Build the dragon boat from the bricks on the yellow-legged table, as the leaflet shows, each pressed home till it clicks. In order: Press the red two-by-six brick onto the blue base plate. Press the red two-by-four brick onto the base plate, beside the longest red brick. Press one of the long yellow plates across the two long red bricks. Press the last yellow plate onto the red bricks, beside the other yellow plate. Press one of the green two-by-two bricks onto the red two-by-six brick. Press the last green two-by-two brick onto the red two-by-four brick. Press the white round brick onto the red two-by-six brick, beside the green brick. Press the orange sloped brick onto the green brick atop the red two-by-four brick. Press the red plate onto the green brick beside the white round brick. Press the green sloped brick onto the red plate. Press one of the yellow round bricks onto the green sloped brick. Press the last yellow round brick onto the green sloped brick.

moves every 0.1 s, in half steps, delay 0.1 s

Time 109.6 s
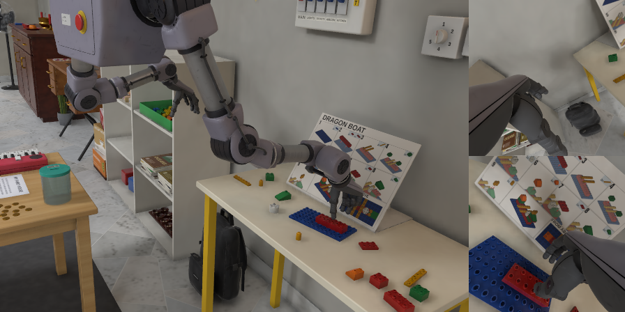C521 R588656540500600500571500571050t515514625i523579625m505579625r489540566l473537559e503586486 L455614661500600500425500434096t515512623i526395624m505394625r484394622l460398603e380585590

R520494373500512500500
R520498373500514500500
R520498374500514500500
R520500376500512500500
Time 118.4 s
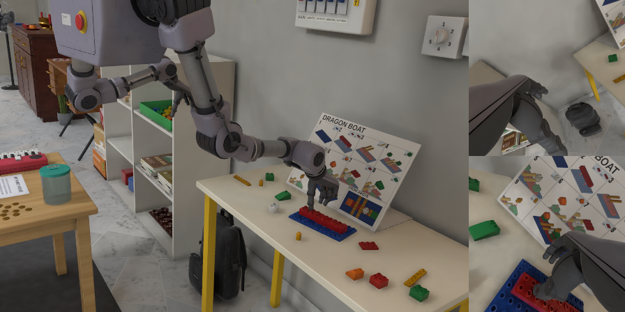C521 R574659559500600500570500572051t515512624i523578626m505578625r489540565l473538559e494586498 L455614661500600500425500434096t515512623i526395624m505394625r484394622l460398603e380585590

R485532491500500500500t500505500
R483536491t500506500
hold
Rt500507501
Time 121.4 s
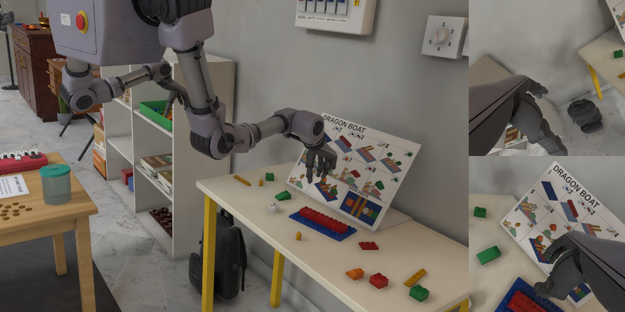C521 R570637568500600500566500575048t515516624i523578626m505578625r489540565l473538559e490588502 L446615664500600500429500430096t515512623i526395624m505394625r484394622l460398603e375585589

B502524564
B502526571
B502528576
B502527575
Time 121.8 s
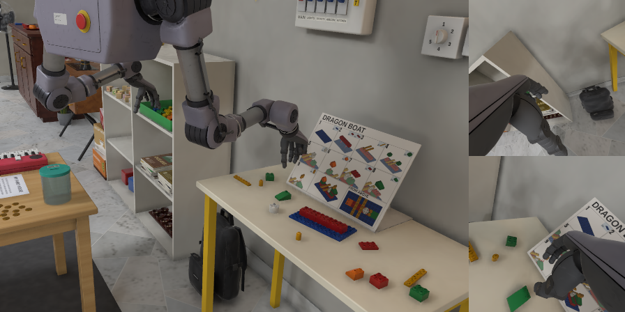C521 R553637597500600500553500585048t515516624i523578626m505578625r489540565l473538559e483588522 L416615672500600500441500420096t515512623i526395624m505394625r484394622l460398603e354585586

B502527575
B501526570
B501523563
R500500498 B502520554
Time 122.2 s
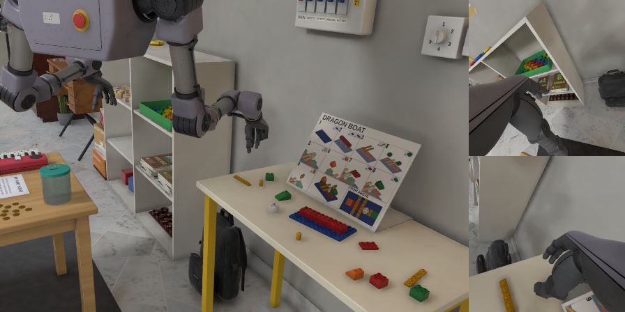C521 R518638635500600500530500595048t515516624i523578626m505578625r489540565l473538559e471588543 L366614674500600500462500407096t515512623i526395624m505394625r484394622l460398603e331585577

B502515542
B501511531
B500506517
hold
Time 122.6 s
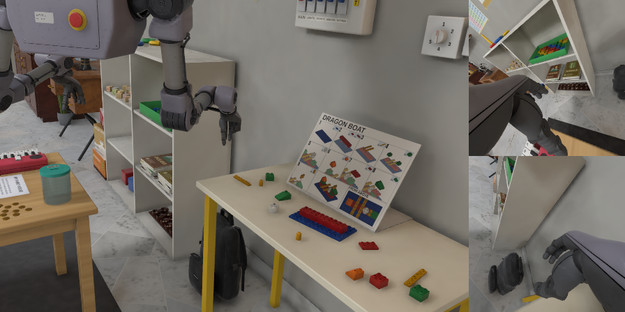C521 R495637652500600500517500599048t515516624i523578626m505578625r489540565l473538559e462588554 L340614670500600500475500403096t515512623i526395624m505394625r484394622l460398603e318585569

hold
hold
hold
hold
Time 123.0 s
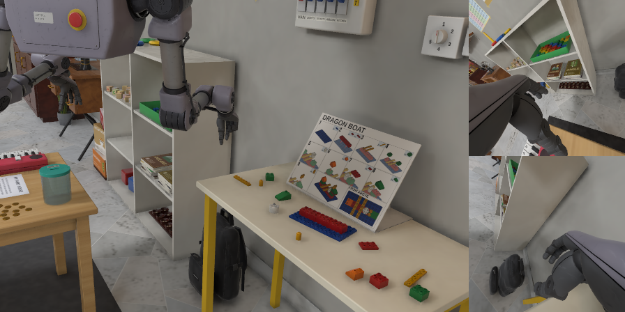C521 R494637653500600500516500599048t515516624i523578626m505578625r489540565l473538559e461588554 L339615669500600500476500403096t515512623i526395624m505394625r484394622l460398603e318585568

Rt500499500i500501500
Rt500494501i501507501m500492497
Rt500484501i502516501m500477482
Rt500477499i502520500m500469464
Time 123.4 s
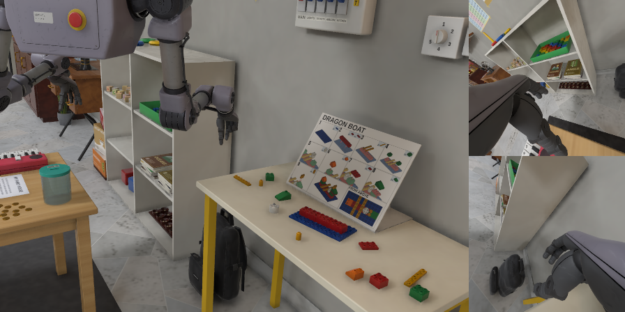C521 R494638653500600500516500599051t515512625i524583626m505573623r489540565l473538559e461588554 L338615669500600500476500403096t515512623i526395624m505394625r484394622l460398603e318585568

Rt500479498i502519498m500477458
Rm500488472
hold
Rm500499493
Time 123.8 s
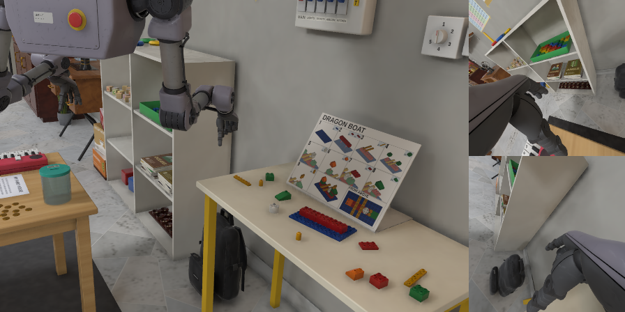C521 R494638653500600500516500599070t515489624i526604625m505545581r489540565l473538559e461588554 L338615669500600500476500403096t515512623i526395624m505394625r484394622l460398603e318585568

Rt500499500
R505500492500508500500t500507501i500497501
R518500475500524500500t500511501i499494501
R531506452500540500500t500513501i499491501
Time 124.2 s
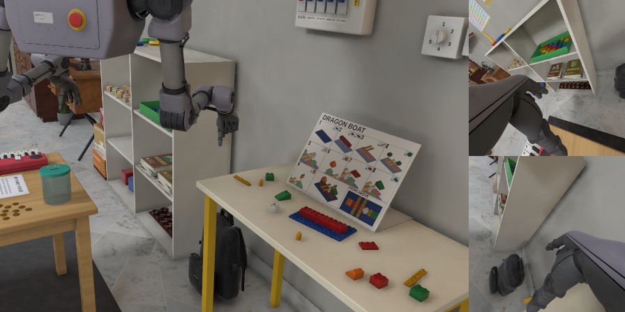C521 R495637652500600500520500598068t515491624i526604625m505544574r489540565l473538559e461588554 L338615669500600500476500403096t515512623i526395624m505394625r484394622l460398603e318585568

R544514435500556500500t500510501i499490500
R549526425500566500500i499490498
R553536423500568498500i499490494
R553548425500568498500t500501496i499490489
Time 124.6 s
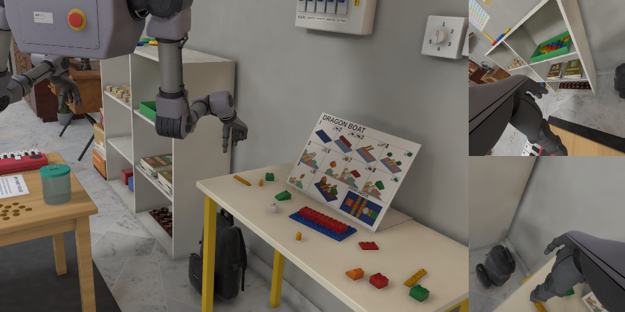C521 R504641638499600500559500581048t515504626i524590625m505544574r489540565l473538559e460591544 L338615669500600500476500403096t515512623i526395624m505394625r484394622l460398603e317585568

R551562425500568500500t500505493i499490487
R544572435498558500500t500508489i499491490
R529572456498538498500t500509486i499491495
R515556479500520498500t500510489i499490498
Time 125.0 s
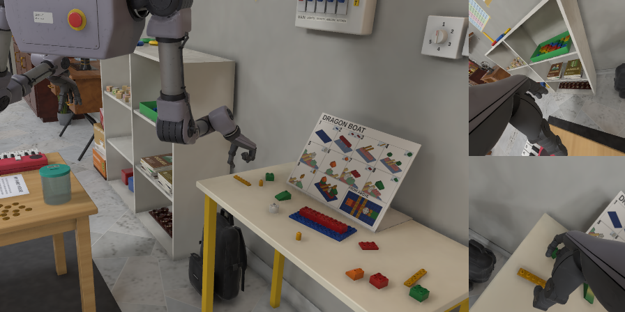C521 R515655623499600500588500547034t515511617i524576611m505544574r489540565l473538559e462592537 L338615669500600500476500403096t515512623i526395624m505394625r484394622l460398603e317585568

R503528492t500510494i499494499
R502508498500502500500t500511498i499495499
Rt500503499i499495499
Rt500499500i500499500
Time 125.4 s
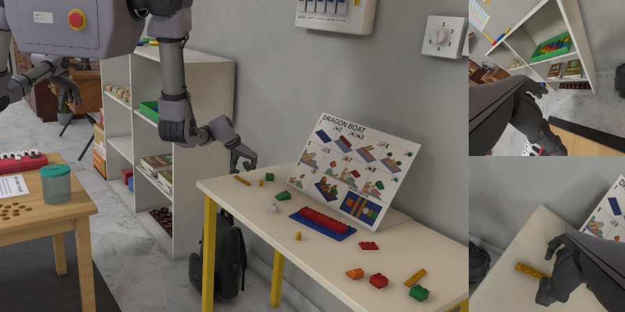C521 R516660621500600500591500542018t515523608i523568609m505544574r489540565l473538559e463592537 L338615669500600500476500403096t515512623i526395624m505394625r484394622l460398603e318585568

Rt500500501
Rt500503501
Rt501503499i500496499m500500499
Rt501509497i499491497m500500497r500500498l500500498
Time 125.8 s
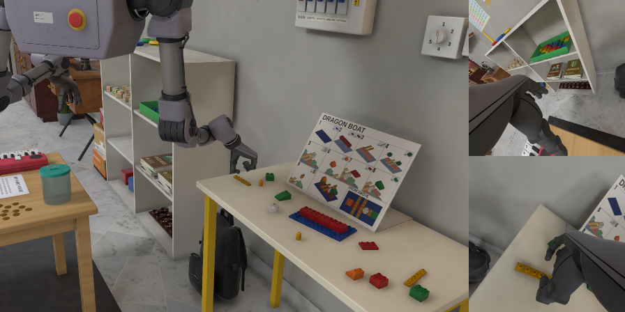C521 R516660621500600500591500542016t515524609i523567609m505544574r489540565l473538559e463592537 L338615669500600500476500403096t515512623i526395624m505394625r484394622l460398603e318585568

Rt500501499i500500501m500500501r500500501l500500501
Rm500500501l500500501
Rt499497501
R500500498i500503500
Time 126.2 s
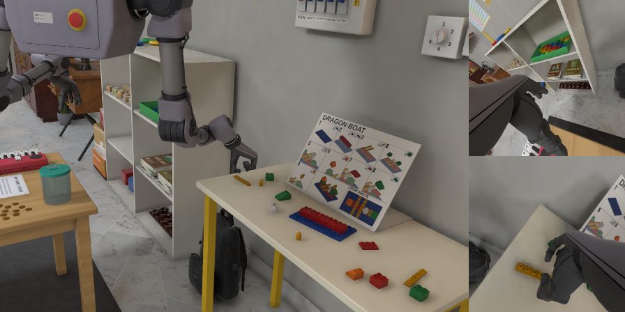C521 R516660621500600500591500542013t516526608i523565610m505544574r489540566l473538560e463592537 L338615669500600500476500403096t515512623i526395624m505394625r484394622l460398603e318585568

R500514498
R500532498500498500500
R500540498
R500540500
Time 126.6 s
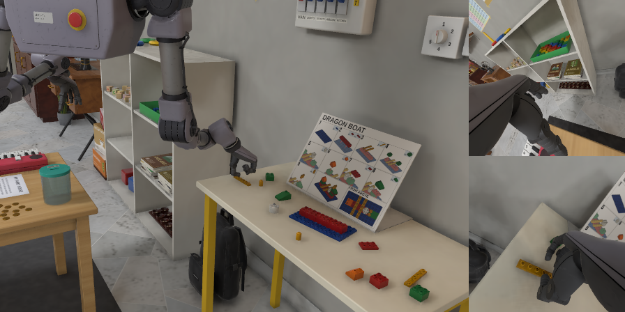C521 R516665621500600500590500543015t515526608i523567609m505544574r489540566l473538560e464592538 L338615669500600500476500403096t515512623i526395624m505394625r484394622l460398603e318585568

R500528500
R500516500
R500508500
hold
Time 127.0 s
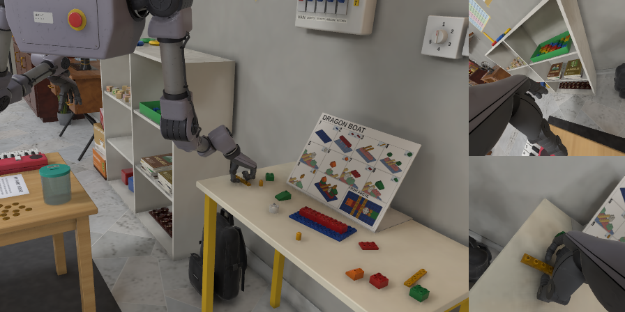C521 R516670621500600500590500543015t515526608i523567609m505544574r489540566l473538560e464592540 L338615669500600500476500403096t515512623i526395624m505394625r484394622l460398603e318585568

Ri500500501
hold
Rt501501501i500499501
Rt501505501i500496501
hold
R498502498t500504500i500495500
Ri500495500
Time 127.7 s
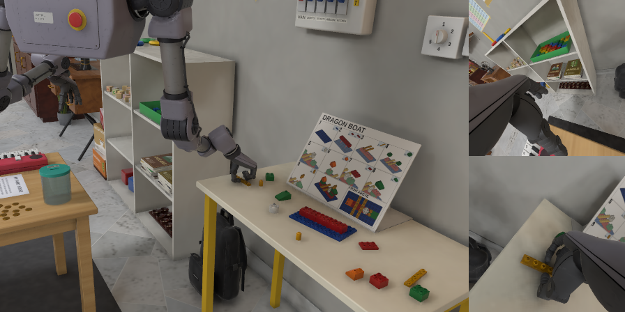C521 R516670621500600500590500543011t516528608i522565610m505544574r489540566l473538560e464592540 L338615669500600500476500403096t515512623i526395624m505394625r484394622l460398603e318585568

Ri499495500
Rt500502500i500495500
Rt500503500i500495500
Rt500500499i500499499r500500499
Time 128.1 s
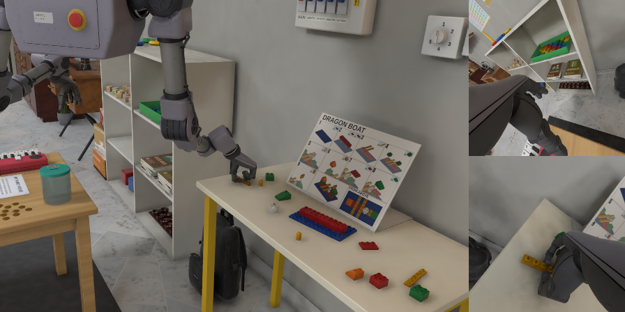C521 R516670621500600500590500543005t516531608i522558610m505544574r489540566l473538560e464592540 L338615669500600500476500403096t515512623i526395624m505394625r484394622l460398603e318585568

Rt500503499i500497498m500500498r500500498l500500498
Rt501505497i500495496m500500497r500500497
Ri500495497m500500497r500500497l500500497
Rt501507498i500494497m500500497r500500497
Rm500500497r500500497l500500498
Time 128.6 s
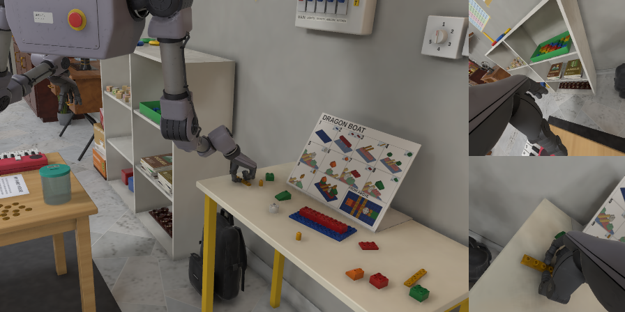C521 R516670621500600500590500543004t516532607i522557609m505544571r489541563l473538558e464592540 L338615669500600500476500403096t515512623i526395624m505394625r484394622l460398603e318585568

Rm500500497r500500497l500500498
Rt501506498m500500497r500500497l500500498
R500496500
R502488498m500500497r500501497l500501498
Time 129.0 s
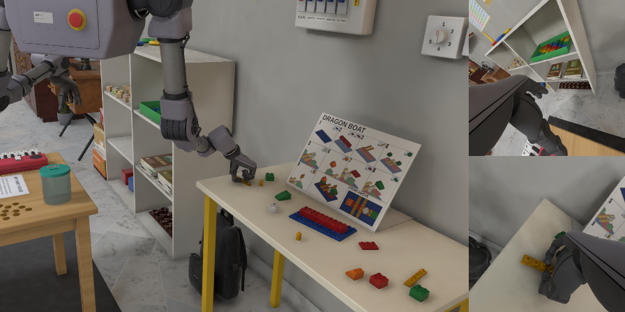C521 R516670621500600500590500543003t516532608i522557609m505544568r489541560l473538555e464592540 L338615669500600500476500403096t515512623i526395624m505394625r484394622l460398603e318585568

R509474487500506500500
R520462473500514500500m500500497r500501498l500501498
R543462447500528502500
R561470422502542502500m500501498r500501499l500501498
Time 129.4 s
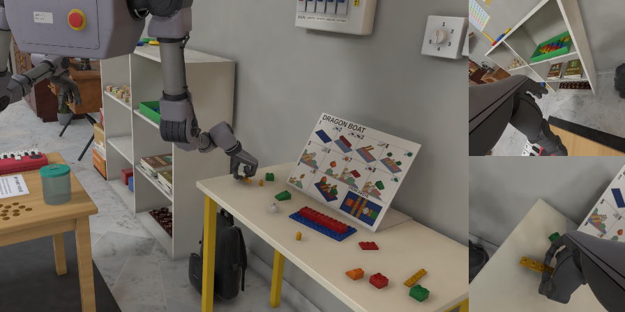C521 R518665618500600500592500539003t515532608i522557609m505544565r488542557l473539553e465592536 L338615669500600500476500403096t515512623i526395624m505394625r484394622l460398603e318585568

R572478409502548502500
R574482405502550502500
R574486405502550502500
R574490403500550500500
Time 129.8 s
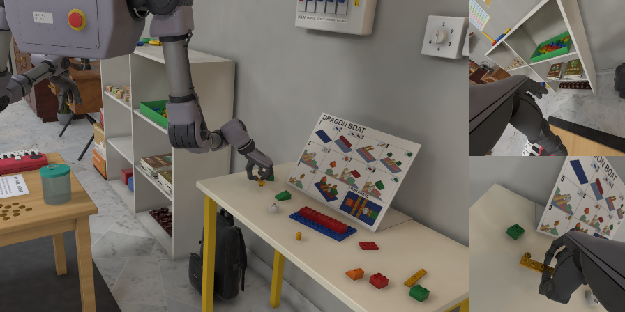C521 R532659600499600503600501506004t515532608i522557609m505545563r488543556l472539551e473592525 L338615669500600500476500403096t515512623i526395624m505394625r484394622l460398603e317585568

R574492403500550500500
R576494403502550500500
R576494405502550500500
R574496403502550500500
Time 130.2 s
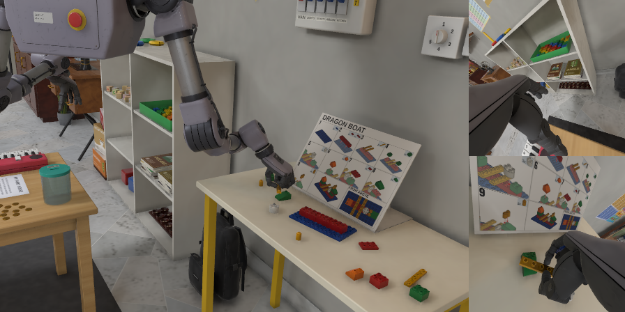C521 R548658580499600505595502470004t515532608i522557609m505545563r488543556l472539551e486589515 L338615669500600500476500403096t515512623i526395624m505394625r484394622l460398603e317585568

R572498405502550500500
R572498405502548500500
R572500407502548500500
R570502409502548500500
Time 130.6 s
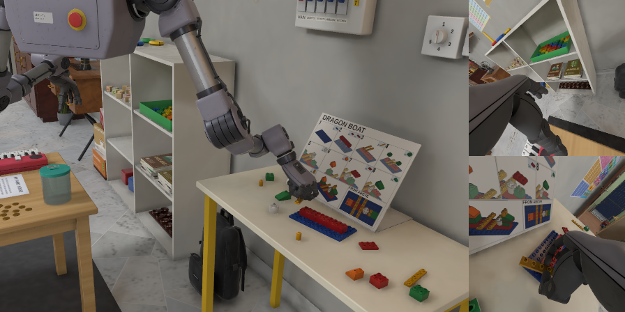C521 R563657559502600507578503437004t515532608i522557609m505545563r488543556l472539551e499582507 L338615669500600500476500403096t515512623i526395624m505394625r484394622l460398603e317585568

R558506426502540500500
R539510447500526500500
R518512473500514500500
R507510492
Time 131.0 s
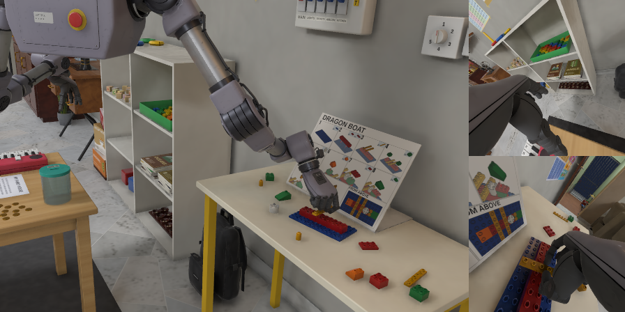C521 R575658544504600508558505419004t515532608i522557609m505545563r488543556l472539551e508576505 L339615669500600500476500403096t515512623i526395624m505394625r484394622l460398603e318585568

hold
hold
hold
R500506500502496494500
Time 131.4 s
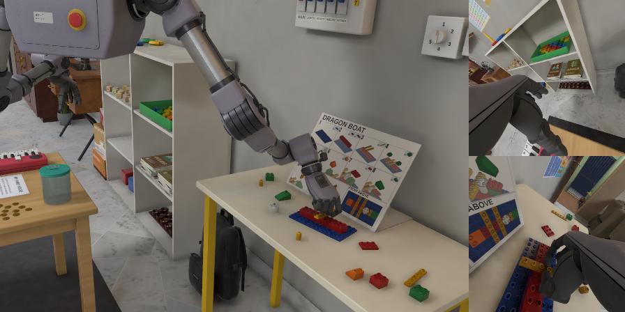C521 R577660542504600508555505416004t515532608i522557609m505545563r488543556l472539551e508576506 L338615669500600500476500403096t515512623i526395624m505394625r484394622l460398603e318585568

R500510500505494488500
R498510500
R498508500
R500506502
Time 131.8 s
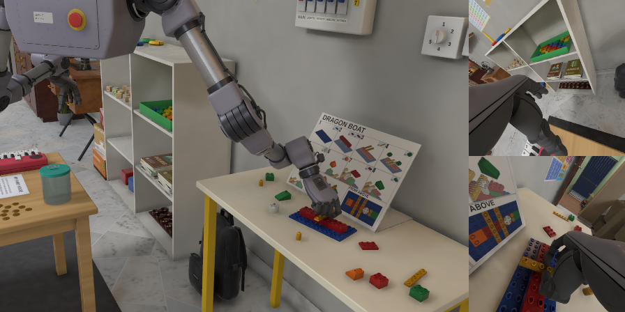C521 R577661542509599510557503418004t515532608i522557609m505545563r488543556l472539551e506577505 L338615669500600500476500403096t515512623i526395624m505394625r484394622l460398603e318585568

R500506500
hold
hold
R500500498t501505498i500496498l500501500
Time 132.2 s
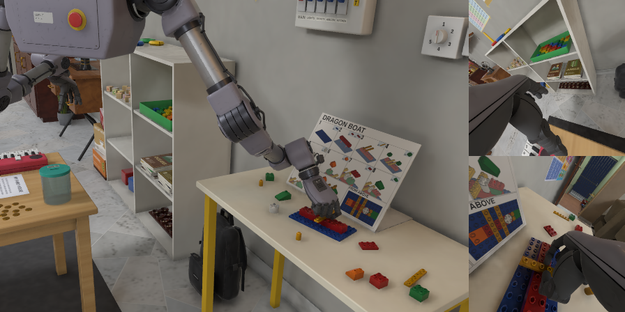C521 R577662542509599511557503418004t515532608i522557609m505545563r488543556l472540551e506577505 L338615669500600500476500403096t515512623i526395624m505394625r484394622l460398603e318585568

Rt500502499i500499499
R500498500t500499500i500501500l500499500
R500494500l500499500
R500482500t500498500i500501500
R502472498t500497500i500504500m500499503r500499502l500499502
R509478491492500504500i500505500m500499507r500499505l500499504
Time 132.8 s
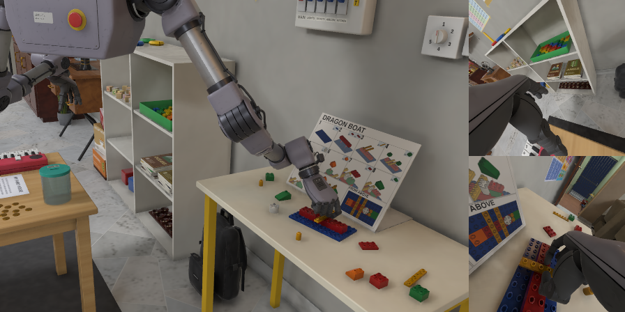C521 R577660542509599510557503418005t515531608i522558609m505545563r488543556l472539551e507576504 L338615669500600500476500403096t515512623i526395624m505394625r484394622l460398603e318585568

R517492485482500507500m500498507r500499505l500498505
R519502485479500509500t500500501i500502501m500500506r500499506l500499505
R517508487480502507500i500501501m500500505r500499505l500500504
R509512491r500499504l500500503
